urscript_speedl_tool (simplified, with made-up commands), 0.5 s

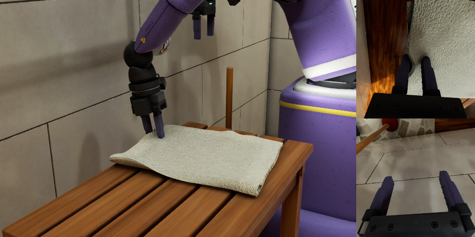R 71 164 1226, 0 100 0, -52 0 -85, 68. L -58 342 897, 17 98 -8, 90 -19 -40, 17. Camera 808, -1 32 95, 100 2 0

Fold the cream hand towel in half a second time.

right: speedl(in_tool([0.001, 0.000, -0.001, 0.00, 0.00, 0.00]), a=5)
right: rq_move(0)
left: speedl(in_tool([0.000, 0.001, 0.000, 0.00, 0.00, 0.00]), a=5)
left: rq_move(201)
